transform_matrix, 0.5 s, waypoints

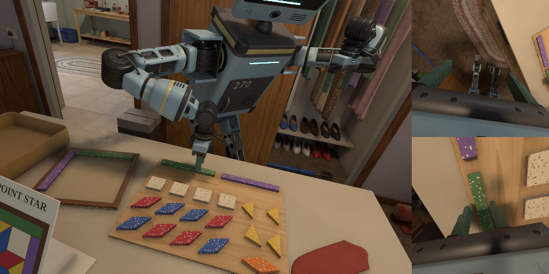R 303 -360 826, -2 0 -100, 72 -69 -1, 38. L 406 149 1112, 0 0 -100, 0 -100 0, 110. Base. Camera 859 -741 1362, -69 49 -53, 52 85 11
right matrix: 0.690 0.724 -0.021 0.303 0.724 -0.690 -0.001 -0.360 -0.015 -0.014 -1.000 0.826; gripper: 0.038
left matrix: 1.000 0.001 0.002 0.406 0.001 -1.000 -0.003 0.149 0.002 0.003 -1.000 1.112; gripper: 0.110
base: 0.000 0.000 0.000

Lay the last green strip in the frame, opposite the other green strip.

right matrix: 0.697 0.717 0.001 0.303 0.717 -0.697 -0.004 -0.363 -0.002 0.004 -1.000 0.809; gripper: 0.032
